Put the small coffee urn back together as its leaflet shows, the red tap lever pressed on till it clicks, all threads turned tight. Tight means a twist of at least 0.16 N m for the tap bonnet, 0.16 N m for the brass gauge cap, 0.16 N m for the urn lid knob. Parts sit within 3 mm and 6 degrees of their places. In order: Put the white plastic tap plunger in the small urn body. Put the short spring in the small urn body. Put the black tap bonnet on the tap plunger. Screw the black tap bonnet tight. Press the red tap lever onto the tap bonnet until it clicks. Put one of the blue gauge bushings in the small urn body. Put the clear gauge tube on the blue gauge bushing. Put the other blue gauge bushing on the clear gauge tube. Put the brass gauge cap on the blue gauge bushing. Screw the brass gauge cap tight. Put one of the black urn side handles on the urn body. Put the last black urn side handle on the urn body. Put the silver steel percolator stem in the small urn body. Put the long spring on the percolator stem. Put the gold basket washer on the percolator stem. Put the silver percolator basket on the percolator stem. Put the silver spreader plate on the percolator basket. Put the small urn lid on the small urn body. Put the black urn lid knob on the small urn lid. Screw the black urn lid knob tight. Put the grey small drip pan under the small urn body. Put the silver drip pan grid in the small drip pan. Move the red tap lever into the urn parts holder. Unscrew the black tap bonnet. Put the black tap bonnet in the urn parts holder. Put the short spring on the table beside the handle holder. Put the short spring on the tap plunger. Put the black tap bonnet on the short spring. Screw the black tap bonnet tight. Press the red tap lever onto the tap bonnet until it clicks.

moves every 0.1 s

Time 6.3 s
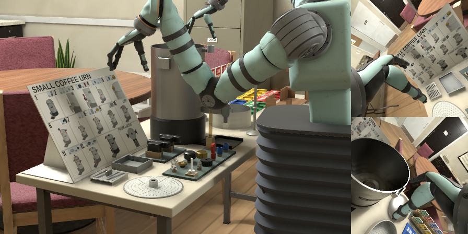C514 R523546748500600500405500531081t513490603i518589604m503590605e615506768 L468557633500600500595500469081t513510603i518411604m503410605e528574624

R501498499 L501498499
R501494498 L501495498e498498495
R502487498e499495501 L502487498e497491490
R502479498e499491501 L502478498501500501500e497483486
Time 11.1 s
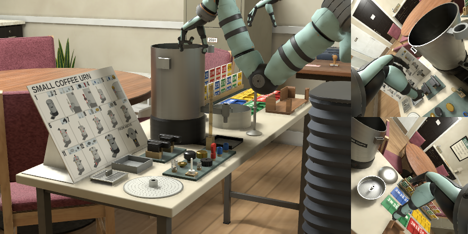C514 R583541785500600500408501539081t513490603i518589604m503590605e677502796 L513553679499600500587501451041t513499601i513427598m505463563e565567644

R476532471501487500500 L499540463500503499500t500489488i500510490e501525432
R476533471500487500500 L499540463501503499500t500489492i500510496
R476533473500487501500 L500539463501503500500t501489496i501510499
R477533473500487501500 L501540464500503500500t501490499i501508500
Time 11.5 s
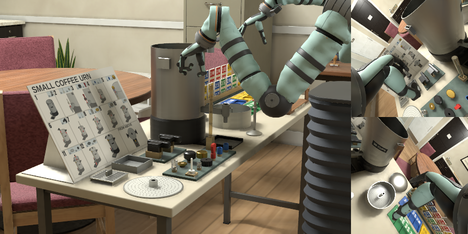C514 R571556772501600500402500519081t513490603i518589604m503590605e664514797 L512571663500600500585501447021t514485591i514439592m505463563e569578618

R477533473500487501500 L501540465t501490499i501505500
R476534473500488501500 L500540464500502499500t500498500i500501500
R476533473500488500500 L499539464500503500500t500497498i501507497m500500498
R476533473500487500500 L499539464500503500500t499504500i500502500m500500499
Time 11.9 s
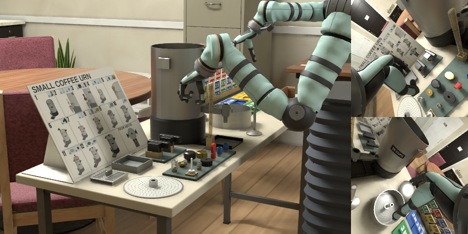C514 R560572761501600500400501500081t513490603i518589604m503590605e652527794 L512590648500600500583500444012t514479590i515445590m505463562e581583602

R476533473500487501500 L500539464500502500500t500498500e527506477
R477532474500487501500 L500540465500502500500t501496499i501504499e526505481
R481527478500489501500 L500540465500502500500t500501500i500499500m500500501e522503483
R486520484500493501500 L501538465500502500500t500499500i500501500e519501484
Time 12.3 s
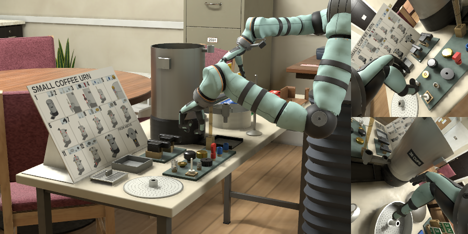C514 R551585750500600500402501482081t513490603i518589604m503590605e640537788 L511608632501600500581500441011t514478590i515446591m505464562e593585592

R493512491500496501500 L501532471500502500500i499497501e514500488
R498503497 L501524478500502501500
L501513487
R501498500500500500500 L501504496
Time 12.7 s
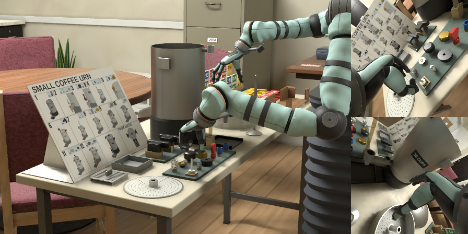C514 R549587748500600500402500480081t513490603i518589604m503590605e638540786 L511618624500600500579500439011t514477590i514444591m505463562e597585588

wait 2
L501498500
hold
R502498500
R503497501 L502497500
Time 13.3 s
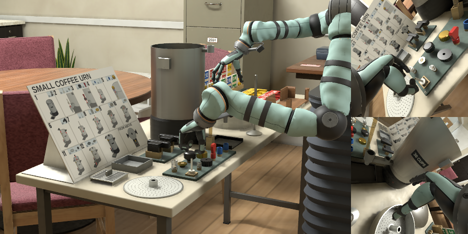C514 R549587748500600500402500480081t513490603i518589604m503590605e638540786 L511618624500600500579500439011t514477590i514444591m505463562e598585588

L502496500
hold
hold
hold
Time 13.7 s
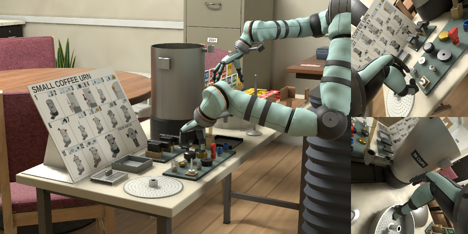C514 R550587749500600500402500480081t513490603i518589604m503590605e638539786 L512617624500600500579500439011t514477590i514444591m505463562e598585588

L500506500
L499514500
L499516499
L500513499
